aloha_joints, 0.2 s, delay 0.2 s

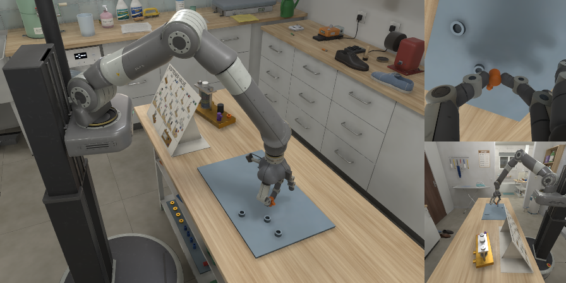R joints 29 52 10 92 -20 40 -67, 618 -215 86, 4 3 -100, 76 65 5, 15, tips 0 -21 175, 30 105 172, 0 18 177, -30 94 176. Torso joints 881. Base. Camera 268 -1061 936, 14 81 -57, 99 -17 0
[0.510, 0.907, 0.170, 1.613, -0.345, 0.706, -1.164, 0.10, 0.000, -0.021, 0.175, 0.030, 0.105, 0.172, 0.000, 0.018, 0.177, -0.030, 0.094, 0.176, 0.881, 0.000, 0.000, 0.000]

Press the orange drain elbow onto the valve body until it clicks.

[0.321, 0.848, 0.163, 1.732, -0.324, 0.639, -0.975, 0.00, 0.000, -0.004, 0.168, 0.030, 0.108, 0.170, 0.000, -0.009, 0.165, -0.030, 0.094, 0.176, 0.881, 0.000, 0.000, 0.000]
